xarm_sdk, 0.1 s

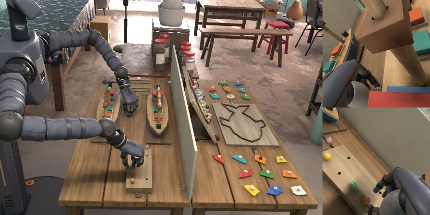R 522 -428 80, 0 0 -100, 98 18 0, 16, tips 15 25 124, 16 68 126, 7 43 74, -10 40 66, -21 39 60. L 513 83 16, 0 0 -100, -43 90 0, 5, tips 15 -33 125, 15 -61 126, 6 -44 74, -10 -40 66, -21 -39 60. Camera 467 -1463 914, 13 87 -48, 99 -11 6
right.set_servo_cartesian([522.2, -427.9, 79.6, -179.9, 0.0, 100.4])
right.set_gripper_position(143)
right.move_thumb(15.1, 24.8, 124.0)
right.move_index(15.6, 68.4, 125.8)
right.move_middle(6.6, 43.5, 73.7)
right.move_ring(-9.9, 40.3, 66.2)
right.move_little(-21.1, 39.0, 59.8)
left.set_servo_cartesian([513.3, 82.7, 15.8, -179.8, 0.0, -154.4])
left.set_gripper_position(43)
left.move_thumb(15.1, -32.6, 125.0)
left.move_index(15.2, -61.5, 126.3)
left.move_middle(6.4, -43.5, 74.2)
left.move_ring(-9.8, -40.2, 66.0)
left.move_little(-21.3, -39.0, 59.5)

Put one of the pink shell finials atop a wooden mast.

right.set_servo_cartesian([522.4, -427.8, 79.5, -179.9, 0.0, 100.4])
right.move_thumb(14.9, 24.7, 124.0)
right.move_index(15.6, 68.2, 125.7)
right.move_middle(6.6, 43.4, 73.5)
right.move_ring(-9.9, 40.4, 66.0)
right.move_little(-21.2, 39.0, 59.6)
left.set_servo_cartesian([513.2, 83.0, 15.2, -179.9, 0.0, -154.5])
left.set_gripper_position(0)
left.move_thumb(15.6, -39.6, 121.9)
left.move_index(16.8, -52.5, 122.9)
left.move_middle(6.4, -43.5, 72.7)
left.move_ring(-9.8, -40.0, 65.8)
left.move_little(-21.2, -39.1, 59.4)
